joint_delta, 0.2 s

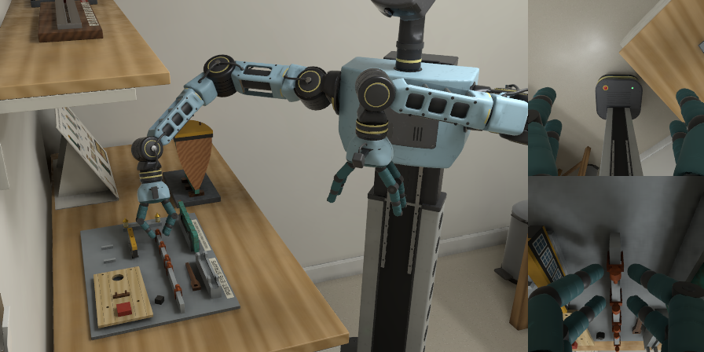R joints 37 96 -68 83 -57 51 18, 387 -551 53, 25 25 -93, -70 71 0, 22, tips 19 -19 131, 19 19 131, -19 19 131, -19 -19 131. L joints 104 18 -85 83 -78 101 -23, 474 29 311, 0 0 -100, 0 -100 0, 112, tips 19 66 131, 19 -66 131, -19 -66 131, -19 66 131. Torso joints 761. Base. Camera 1476 290 822, -82 -40 -41, -43 90 -1

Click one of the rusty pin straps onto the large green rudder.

R500500500498500500499490t500505500i500495500m500496500r500505500 B500500500
